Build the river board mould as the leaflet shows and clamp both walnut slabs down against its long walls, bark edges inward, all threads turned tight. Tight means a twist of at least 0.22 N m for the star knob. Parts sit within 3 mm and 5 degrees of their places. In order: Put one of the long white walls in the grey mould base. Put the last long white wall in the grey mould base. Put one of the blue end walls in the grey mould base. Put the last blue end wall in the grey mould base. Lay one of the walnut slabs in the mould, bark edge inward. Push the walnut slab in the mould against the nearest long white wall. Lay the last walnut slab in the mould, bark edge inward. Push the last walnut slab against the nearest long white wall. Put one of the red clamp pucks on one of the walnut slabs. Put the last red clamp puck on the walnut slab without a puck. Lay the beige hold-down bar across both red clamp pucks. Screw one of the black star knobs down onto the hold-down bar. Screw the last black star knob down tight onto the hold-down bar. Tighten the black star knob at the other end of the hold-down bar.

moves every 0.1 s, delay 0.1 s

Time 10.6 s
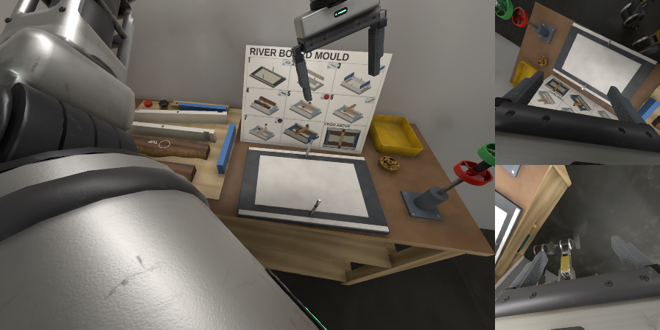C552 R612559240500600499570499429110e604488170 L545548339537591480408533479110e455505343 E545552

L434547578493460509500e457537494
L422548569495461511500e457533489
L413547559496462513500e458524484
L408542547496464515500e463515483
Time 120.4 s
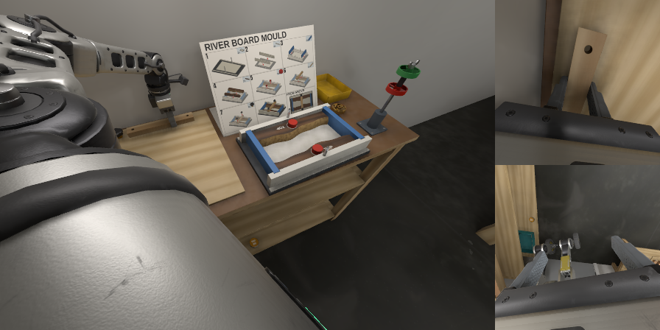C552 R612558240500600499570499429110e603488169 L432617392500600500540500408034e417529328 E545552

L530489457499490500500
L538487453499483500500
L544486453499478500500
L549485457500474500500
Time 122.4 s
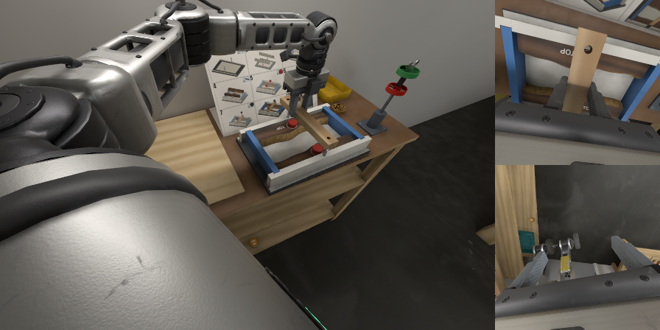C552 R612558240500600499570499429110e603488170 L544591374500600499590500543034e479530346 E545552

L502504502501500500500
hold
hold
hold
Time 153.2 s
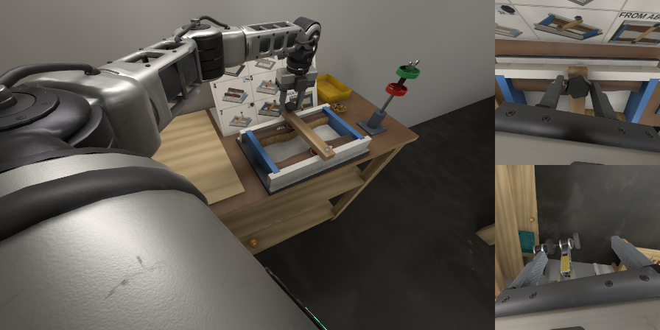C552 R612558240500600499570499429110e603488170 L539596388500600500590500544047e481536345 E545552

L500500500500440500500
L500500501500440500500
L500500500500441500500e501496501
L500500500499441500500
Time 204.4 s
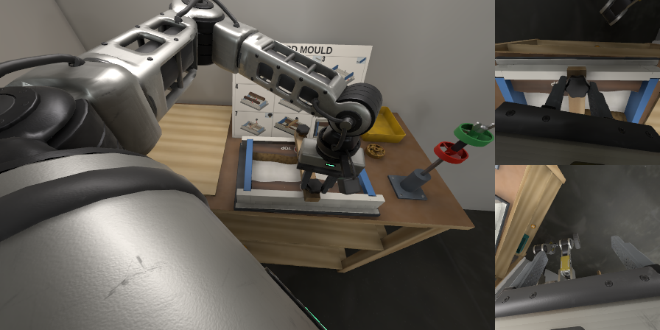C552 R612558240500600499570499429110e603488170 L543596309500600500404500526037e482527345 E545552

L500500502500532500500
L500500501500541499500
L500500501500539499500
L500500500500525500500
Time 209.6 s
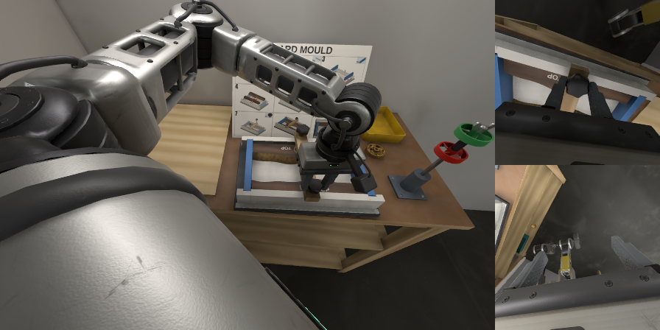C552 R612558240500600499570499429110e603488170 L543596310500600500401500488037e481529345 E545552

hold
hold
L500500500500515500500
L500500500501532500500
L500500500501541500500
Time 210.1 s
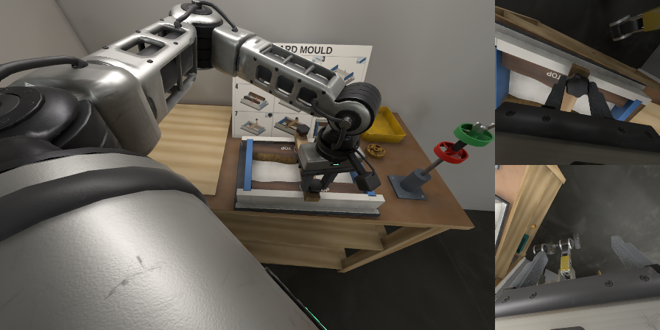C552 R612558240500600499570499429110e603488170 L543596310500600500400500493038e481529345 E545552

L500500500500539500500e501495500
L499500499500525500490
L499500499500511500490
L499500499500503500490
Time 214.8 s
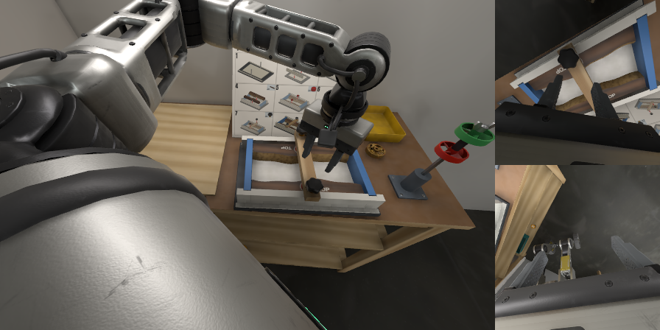C552 R612557240500600499570499429110e603488170 L543583320500600500415500553050e476520346 E545552

L501500513500445500500e497497500
L500501513500446500500
L500500513500446500500
L501500513500445500500
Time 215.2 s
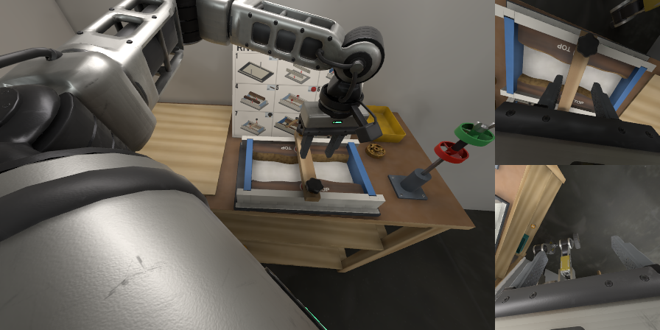C552 R612558240500600499570499429110e603488169 L543583325500600500403500475050e474519346 E545552

L501501513500445500500
L500502513501445500500
L500502513501445500500e498497500
L501502512500445500500e499497500
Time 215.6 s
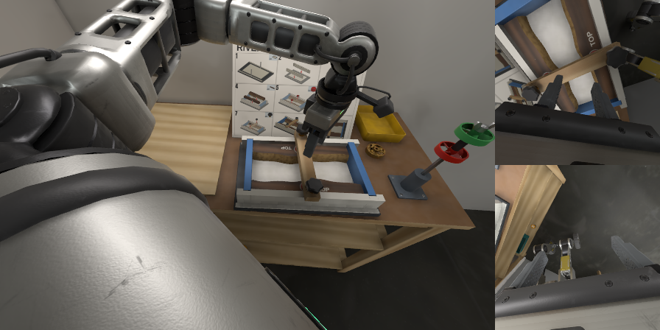C552 R612557240500600499570499429110e603488169 L543583330500600500444500417050e474520346 E545552

L501502512500446500500e499498500
L500503513500446500500e499500500
L501502513500445500500e499499500
L501502513500445500500
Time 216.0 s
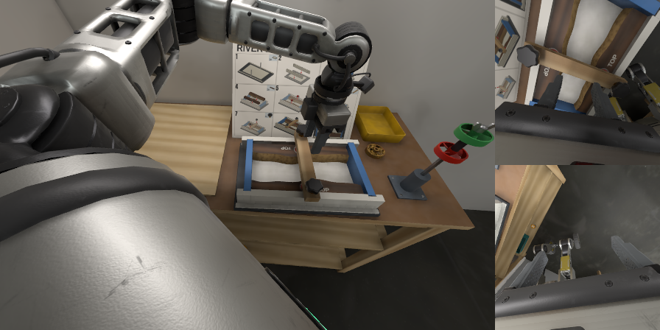C552 R612558240500600499570499429110e603488170 L544585337500600500531500405050e473519346 E545552

L501502512500445500500
L500502512500445500500
L501502513501446500500
L501502513500446500500
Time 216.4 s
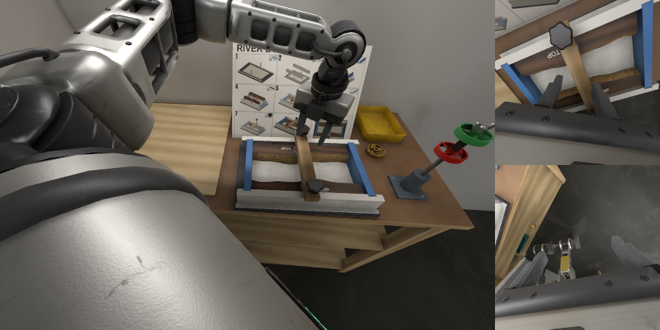C552 R612558240500600499570499429110e603488170 L544586341500600499586500449050e473520346 E545552

L501503512500445500500e500499500
L500503512500445500500e500498500
L501502513500445500500e502497499
L501502514500445500500
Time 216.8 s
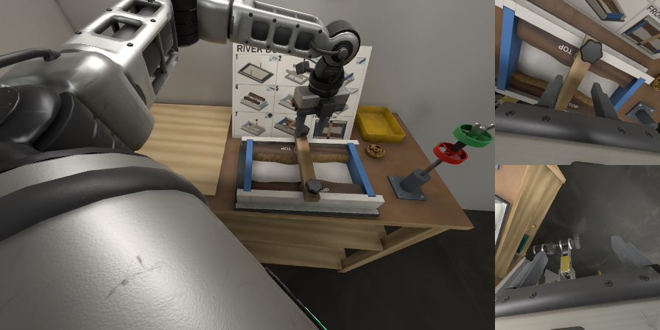C552 R612558240500600499570499429110e603489170 L544587347500600500593500537050e473520346 E545552

L501502516500447501500
L500503518500449500500
L500504519500458500500
L501504519500474500500
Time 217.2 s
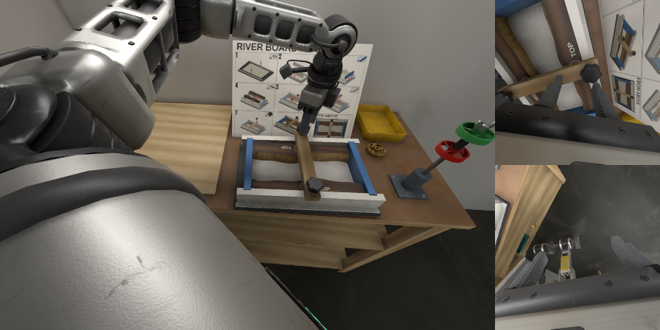C552 R612557240500600499570499429110e603488169 L545587354500600500548500588050e474519346 E545552

L501503513500487500500
L500501506
hold
hold
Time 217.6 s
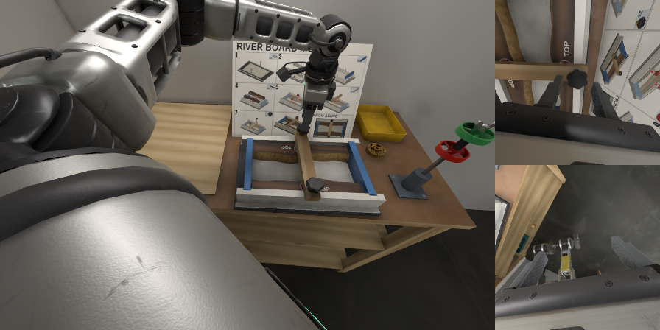C552 R612557240500600499570499429110e603488169 L545588359500600500523500597050e475520346 E545552

hold
Re501495501 L501507500e502499500
L501515499
L500517499
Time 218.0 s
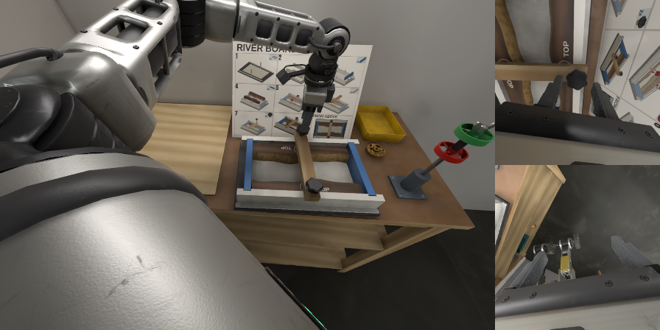C552 R612558240500600499570499429110e603488170 L545592359500600500524500597050e476521346 E545552

L499515500
L500508500
L500503500
hold
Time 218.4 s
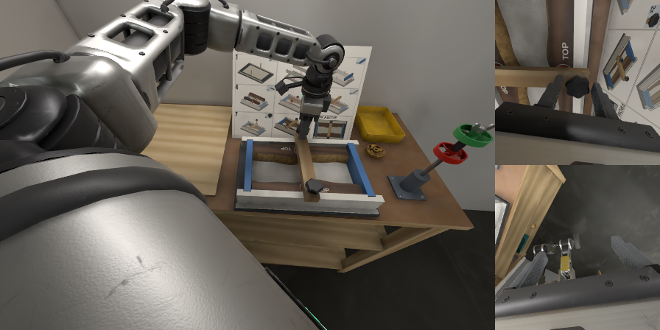C552 R612558240500600499570499429110e603488170 L545596359500600500524500597050e476523346 E545552

hold
L500500500500500500460
L500500500500500500460
L500500500500500500460
L500500500500500500490
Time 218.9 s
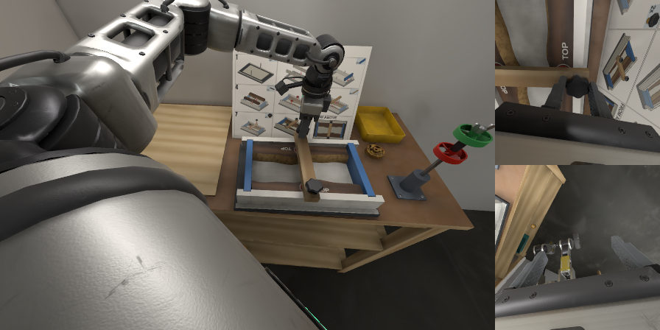C552 R612558240500600499570499429110e603488170 L545596359500600500524500597037e476523346 E545552

L500500500500511500490
L500500500500531500490
L500500500501546500500
L500500500501550500500
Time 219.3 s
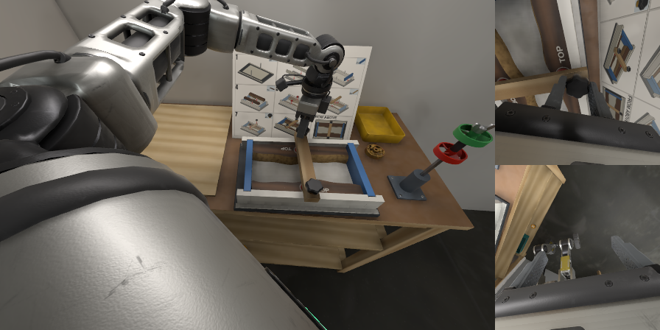C552 R612558240500600499570499429110e603488170 L545596359500600500559500581037e476524346 E545552

L500500500500551500500
L500500500500551500500
L500500500500544500500
L500500500500531500500
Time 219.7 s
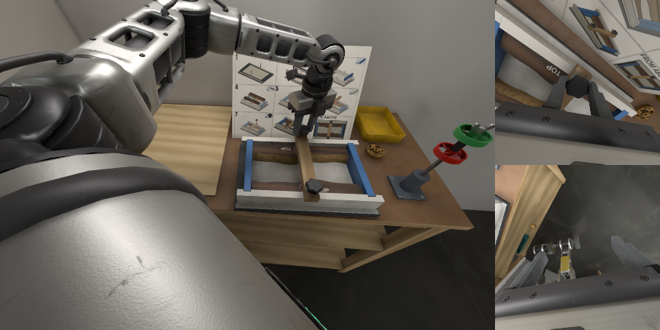C552 R612558240500600499570499429110e603488170 L545596359500600500596500529037e476525346 E545552

L500500500500521500500e501498500
L500500500500517500500
L500500500500517500500
L500500500500518500500
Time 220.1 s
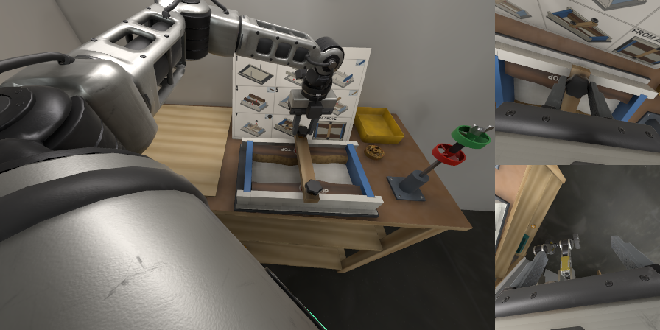C552 R612559240500600499570499429110e604488170 L545597359500600500600500495037e476526346 E545552

L500500500500518499500
L500500500500494500500
hold
hold
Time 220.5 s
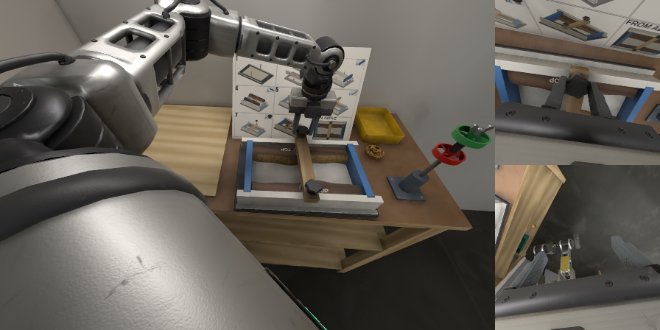C552 R612559240500600499570499429110e604488170 L545597359500600500600500493037e476526346 E545552

hold
hold
L500500500500516500500
L500500500500532500500
L500500500500540500500
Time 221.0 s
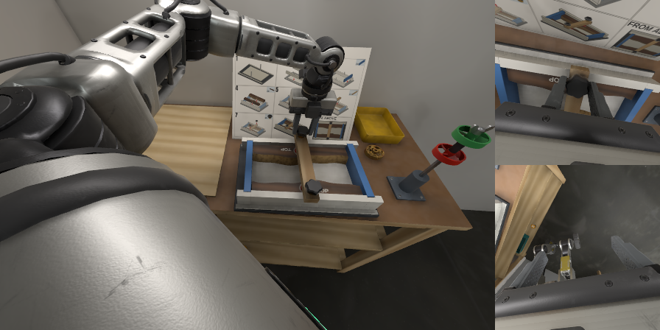C552 R612559240500600499570499429110e604488170 L545597359500600500599500485037e476526346 E545552

L500500500500538500500
L499500500500524500500
hold
L499500500500503500500
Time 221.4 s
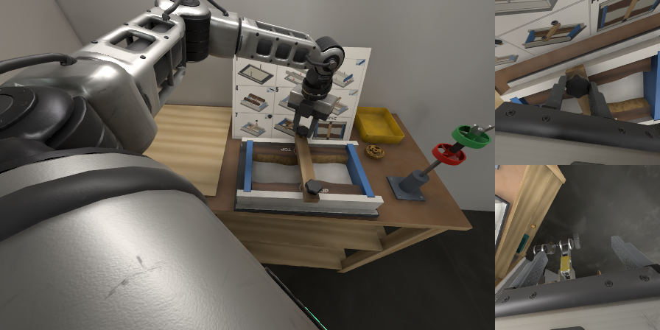C552 R612559240500600499570499429110e604488170 L545597359500600500580500440037e476527346 E545552

hold
hold
L500500500500501500523
hold
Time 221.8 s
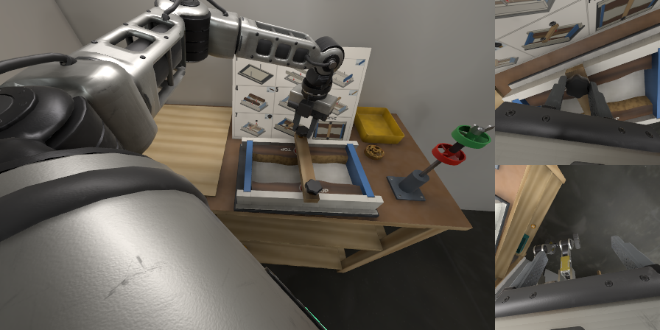C552 R612559240500600499570499429110e604488170 L545597359500600500580500439037e476527346 E545552

hold
hold
L500499500
L499492500
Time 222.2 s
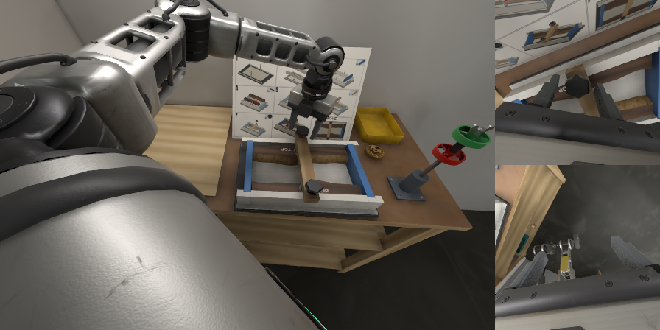C552 R612559240500600499570499429110e604488170 L545597359500600500579500439060e476527346 E545552

L499483500
L494471500
L487462501
L474463502e471481500
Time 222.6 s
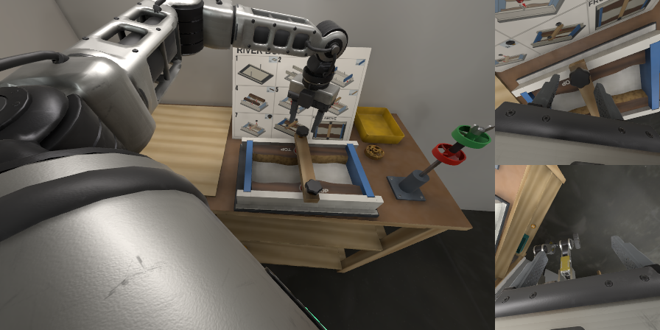C552 R612559240500600499570499429110e604488170 L542586359500600500579500439060e471522346 E545552

L462470502
L454478503
L453484504
L463490503
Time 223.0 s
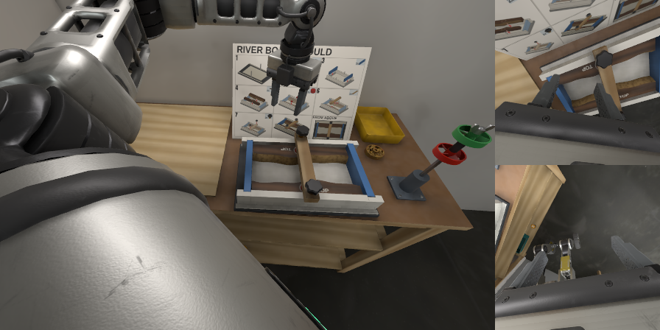C552 R612559240500600499570499429110e604488170 L524575361500600500579500439060e453518345 E545552

L476494501
L489497501
hold
hold
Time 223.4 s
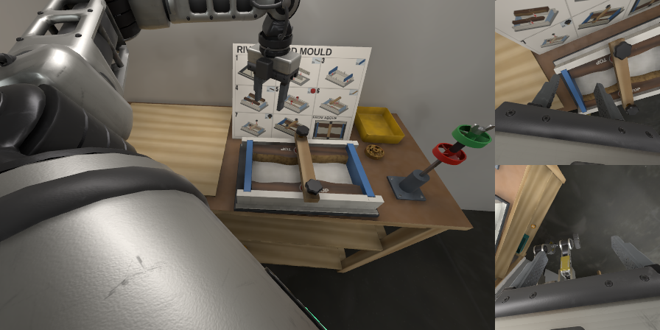C552 R612559240500600499570499429110e604488170 L517573361500600500579500439060e447518344 E545552

hold
hold
hold
hold
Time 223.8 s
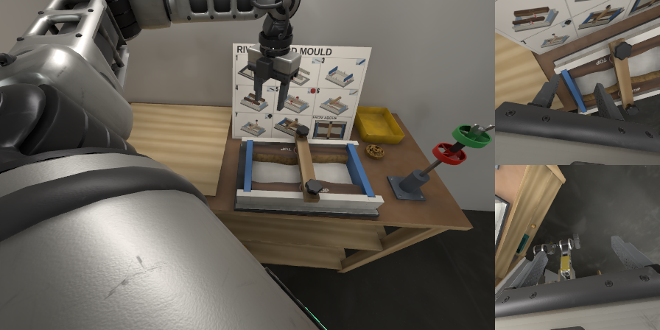C552 R612559240500600499570499429110e604488170 L517573361500600500579500439060e447518344 E545552

hold
hold
hold
hold
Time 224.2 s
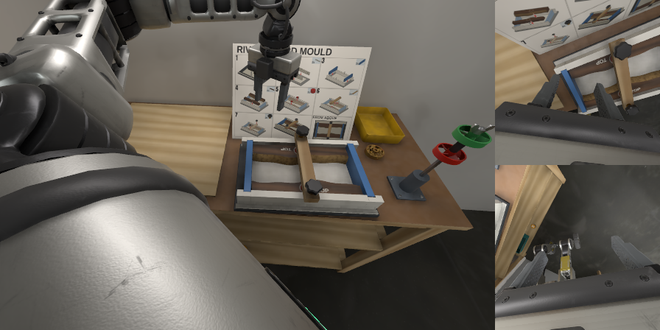C552 R612559240500600499570499429110e604488170 L517573361500600500579500439060e447518344 E545552

done
